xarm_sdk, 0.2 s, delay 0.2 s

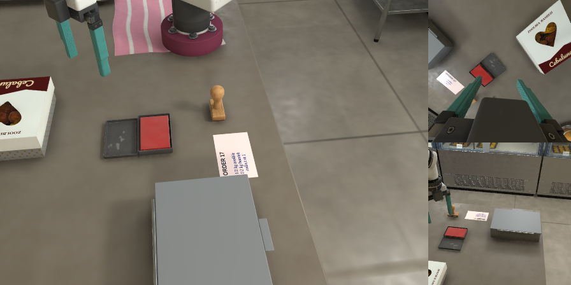R 407 100 204, 0 0 -100, 0 -100 0, 80. Camera 767 673 659, -54 -42 -73, -62 79 0
arm.set_servo_cartesian([407.0, 99.8, 203.6, 179.9, -0.1, 0.0])
arm.set_gripper_position(850)

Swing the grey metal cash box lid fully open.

arm.set_servo_cartesian([405.5, 114.4, 200.6, 178.3, -2.0, 2.4])
